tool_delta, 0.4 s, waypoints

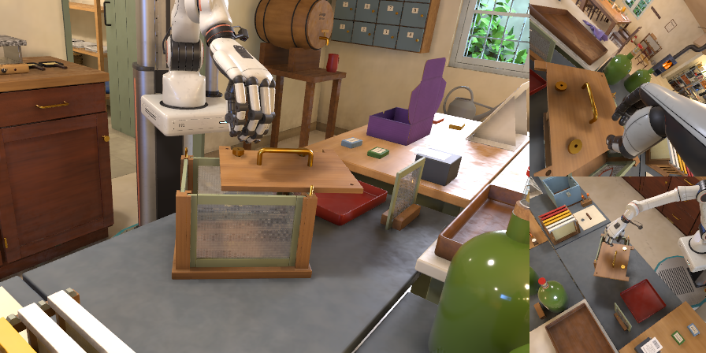R -23 276 926, -6 99 -10, 76 -2 -64, 35, tips 22 39 177, 30 95 179, 6 94 178, -18 96 172, -39 98 155. Base. Camera 1282, 3 38 92, 100 -8 0

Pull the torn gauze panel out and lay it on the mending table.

R452467517494486450501t500500500i500500500m500500500r500500500l500500500 B500500500
